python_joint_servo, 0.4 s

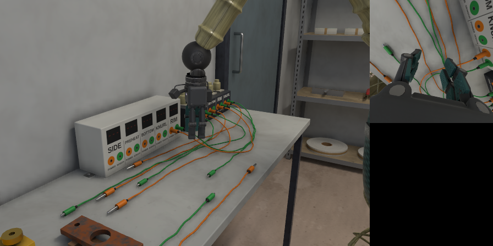R joints 148 -3 10 116 -7 -31 -9, 657 -118 93, 2 -1 -100, 42 -91 2, 56. Torso joints 541. Camera 423 799 433, 26 -91 -32, -96 -28 -1
arm.servo_j([2.588, -0.056, 0.180, 2.026, -0.117, -0.542, -0.154])
arm.gripper.move(0.056)
torso.move(0.541)

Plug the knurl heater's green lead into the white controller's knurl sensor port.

arm.servo_j([2.609, -0.037, 0.337, 2.109, -0.284, -0.516, -0.396])
